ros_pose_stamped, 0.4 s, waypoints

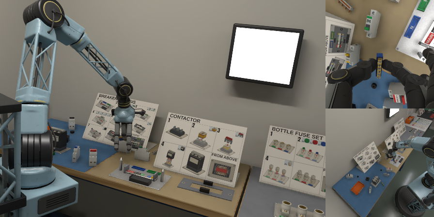R 643 160 150, 28 11 -95, -75 -59 -29, 5, tips 0 -16 175, 30 95 176, 0 12 177, -30 103 173. Base. Camera -426 -976 680, 74 63 -23, 66 -74 11
pose: {position: {x: 0.6427, y: 0.1596, z: 0.1497}, orientation: {x: -0.886, y: 0.437, z: -0.104, w: 0.114}}
gripper: {position: 0.0052}
thumb: {thumb_x: 0.0000, thumb_y: -0.0160, thumb_z: 0.1746}
index: {index_x: 0.0303, index_y: 0.0948, index_z: 0.1761}
middle: {middle_x: 0.0000, middle_y: 0.0125, middle_z: 0.1771}
ring: {ring_x: -0.0303, ring_y: 0.1033, ring_z: 0.1732}
base: {forward: 0.0000, left: 0.0000, turn_left: 0.000}

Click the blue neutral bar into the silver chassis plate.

pose: {position: {x: 0.6465, y: 0.0826, z: 0.1225}, orientation: {x: -0.847, y: 0.527, z: -0.010, w: 0.074}}
gripper: {position: 0.0000}
thumb: {thumb_x: 0.0000, thumb_y: 0.0160, thumb_z: 0.1559}
index: {index_x: 0.0303, index_y: 0.0944, index_z: 0.1762}
middle: {middle_x: 0.0000, middle_y: -0.0356, middle_z: 0.1441}
ring: {ring_x: -0.0303, ring_y: 0.1081, ring_z: 0.1699}
